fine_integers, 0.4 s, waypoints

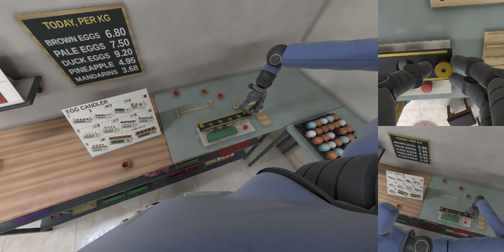R 589 -532 97, 0 0 -100, -4 -100 0, 26, tips 0 -25 176, 15 24 178, -15 24 178. Base. Head -14 56. Camera 124 -27 790, 54 -13 -83, -25 -97 0
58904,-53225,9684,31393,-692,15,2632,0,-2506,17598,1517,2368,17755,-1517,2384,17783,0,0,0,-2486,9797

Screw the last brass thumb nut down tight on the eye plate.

58752,-53212,9720,30942,5461,-10,1900,0,-1988,17544,1517,1994,17755,-1517,1987,17783,-2,-2,0,-2483,9795
